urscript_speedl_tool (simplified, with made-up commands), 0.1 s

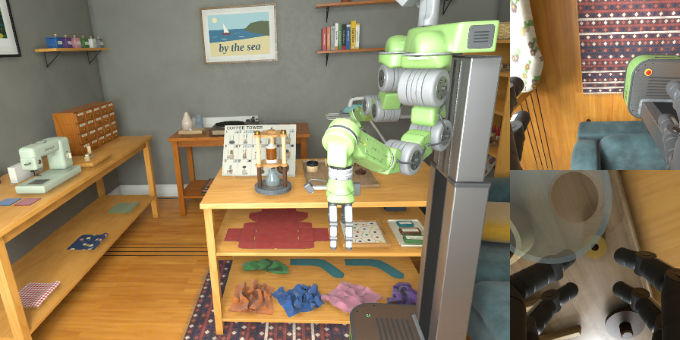R 551 628 2079, 0 100 0, 92 0 -40, 35, tips 18 -25 147, 18 26 147, -18 25 147, -18 -25 147. L 197 466 892, -1 100 0, 14 0 99, 126, tips 18 74 147, 18 -74 147, -18 -74 147, -18 74 147. Base. Camera 685, -2 31 95, 100 5 0

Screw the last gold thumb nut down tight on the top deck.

right: speedl(in_tool([-0.003, 0.004, 0.075, 0.02, 0.04, -0.05]), a=5)
right: rq_move(185)
right: set_thumb([0.000, 0.000, 0.000])
right: set_index([0.000, 0.000, 0.000])
right: set_middle([0.000, 0.000, 0.000])
right: set_ring([0.000, 0.000, 0.000])
left: speedl(in_tool([0.000, 0.000, 0.000, 0.00, 0.00, 0.00]), a=5)
left: rq_move(0)
left: set_thumb([0.000, 0.000, 0.000])
left: set_index([0.000, 0.000, 0.000])
left: set_middle([0.000, 0.000, 0.000])
left: set_ring([0.000, 0.000, 0.000])
set_base([0.000, 0.000, 0.00])
